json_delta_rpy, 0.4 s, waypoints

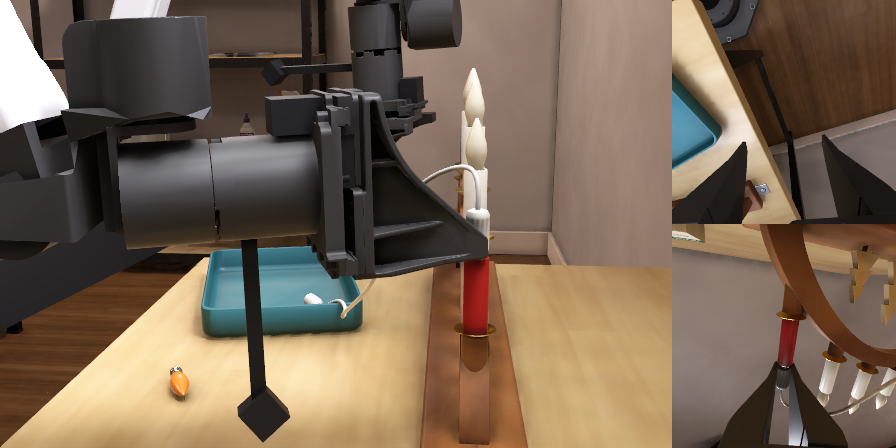R 600 -151 131, 87 49 2, -49 87 -2, 13. L 393 299 87, 6 2 -100, 5 100 2, 75. Camera 675 -632 257, -30 93 -23, 95 30 -1

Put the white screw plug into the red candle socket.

{"right": {"position": {"x": -1.0, "y": 2.6, "z": -0.1}, "rotation": {"roll": 0.5, "pitch": 0.2, "yaw": -17.2}, "grip": 0.12}, "left": {"position": {"x": 0.3, "y": 0.1, "z": -0.1}}}
